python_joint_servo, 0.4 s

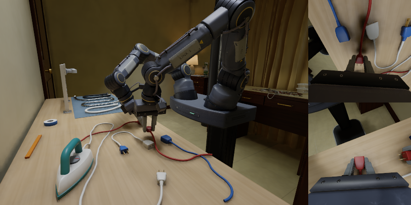R joints -10 73 23 59 -20 84 -126, 473 41 20, -50 12 -86, 28 96 -3, 29. L joints 13 43 17 92 -22 51 94, 502 172 37, -5 -25 -97, 98 -19 -1, 24. Torso joints 457. Camera 765 700 282, -47 -85 -23, -88 48 0
right.servo_j([-0.174, 1.266, 0.400, 1.038, -0.352, 1.467, -2.200])
right.gripper.move(0.029)
left.servo_j([0.232, 0.754, 0.292, 1.605, -0.388, 0.893, 1.641])
left.gripper.move(0.024)
torso.move(0.457)

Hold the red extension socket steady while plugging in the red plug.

right.servo_j([-0.143, 1.087, 0.318, 1.335, -0.240, 1.064, -1.803])
right.gripper.move(0.000)
left.servo_j([0.231, 0.759, 0.290, 1.606, -0.390, 0.887, 1.642])
left.gripper.move(0.001)
